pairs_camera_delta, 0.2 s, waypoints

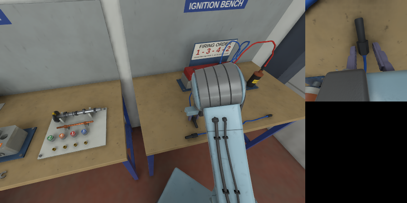R 258 95 718, 2 73 69, -98 16 -14, 36. Base. Camera 631, 0 -65 -76

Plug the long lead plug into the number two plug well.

position x=+0 y=+0 z=+0 grip=-36 | base forward=+0 left=+0 turn_left=+0.0
